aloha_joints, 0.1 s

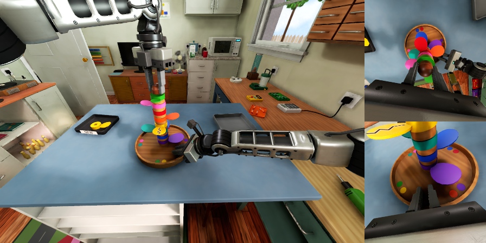R joints 81 26 -105 99 -115 22 17, 461 83 31, 27 74 -62, 94 -34 0, 15. L joints 123 25 -109 69 -61 97 20, 511 155 276, -1 0 -100, -36 -93 0, 35. Torso joints 360. Base. Head 8 36. Camera 125 12 429, 80 11 -59, 14 -99 0
[2.139, 0.430, -1.895, 1.201, -1.063, 1.701, 0.351, 0.32, 1.417, 0.446, -1.829, 1.734, -2.008, 0.386, 0.291, 0.14, 0.360, 0.000, 0.000, 0.000, 0.140, 0.630]

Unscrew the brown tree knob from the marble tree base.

[2.165, 0.413, -1.947, 1.185, -1.025, 1.682, 0.819, 0.26, 1.412, 0.435, -1.845, 1.719, -1.998, 0.398, 0.284, 0.14, 0.360, 0.000, 0.000, 0.000, 0.140, 0.630]
